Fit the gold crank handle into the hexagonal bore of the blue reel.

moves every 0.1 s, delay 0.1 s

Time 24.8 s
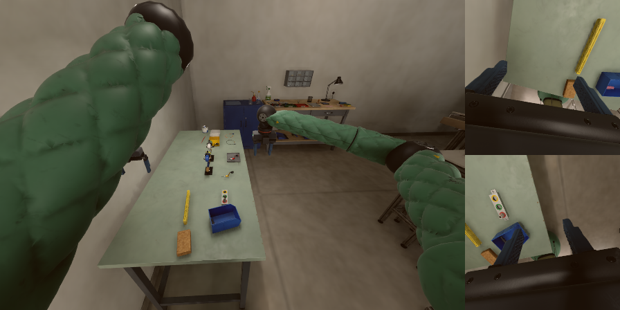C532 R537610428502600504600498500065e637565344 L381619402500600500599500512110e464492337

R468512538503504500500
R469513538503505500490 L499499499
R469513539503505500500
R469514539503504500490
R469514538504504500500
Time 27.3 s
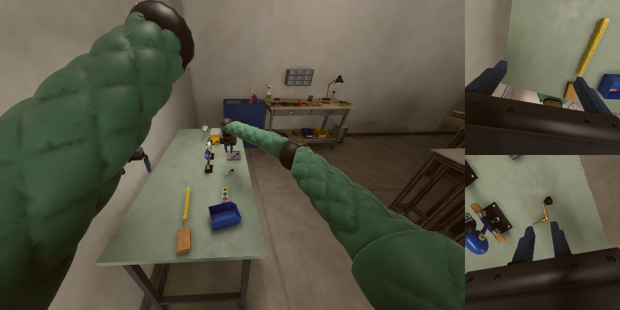C532 R494643488504599515597500475027e558575370 L382620402500600500599500512110e466491337

R500524498e473527498 L500524498e494535509
R499520497e474526498 L499522498e495534508
R499517497e474524499 L499519498e495533507
R500518497e474524499 L500518498e495532507
R500519497e474525499 L500519498e495533507
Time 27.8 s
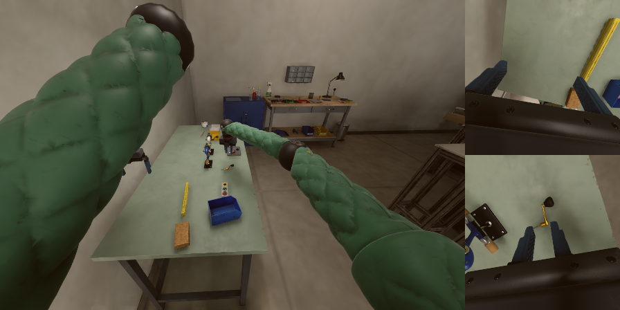C532 R494645488504599515597500475027e558575369 L382621402500600500599500512110e465492337

R500519498e474526499 L500520499e495533507
R500519498e473526498 L499521499e495534508
R500518498e474524498 L499519499e496532508
R499516498e475522499 L500517499e496530507
R500517497e475523499 L500518499e495531507
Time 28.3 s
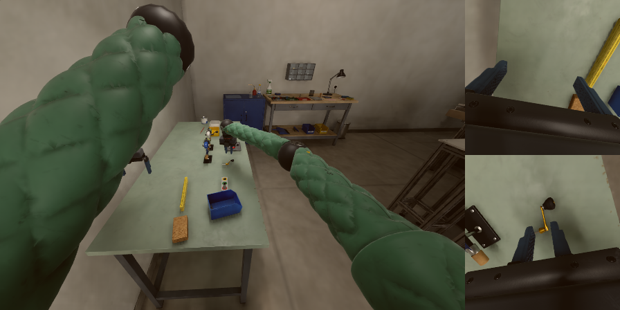C532 R494645488504599515597500475027e557576370 L382621402500600500599500512110e465492337

R500517497e475524499 L500518498e495531507
R500517498e475524499 L500518498e495531507
R500516498e475523499 L500517499e496531506
R500513498e477521499 L499513499e496529505
R500506498e477514499 L499506499e496522505
